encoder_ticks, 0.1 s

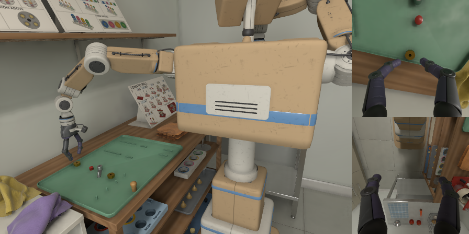R joints 141 -10 -100 90 -68 49 106, 283 14 329, 0 0 -100, 0 100 0, 126, tips 0 -74 146, 0 74 147. L joints 72 137 -130 68 -43 30 47, -220 684 63, 0 0 -100, -95 -30 0, 41, tips 0 29 146, 0 -29 146. Torso joints 544. Base. Camera -768 -146 518, 83 46 -33, 47 -88 -5
3648,1930,905,3069,1279,2605,3250,126,0,-74,146,0,74,147,2870,3602,568,2817,1563,2392,2583,41,0,29,146,0,-29,146,544,0,0,2048

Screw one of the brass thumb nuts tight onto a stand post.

3648,1929,905,3068,1279,2605,3250,126,0,-74,146,0,74,147,2915,3578,521,2775,1573,2399,2571,41,0,29,146,0,-28,146,544,0,0,2048
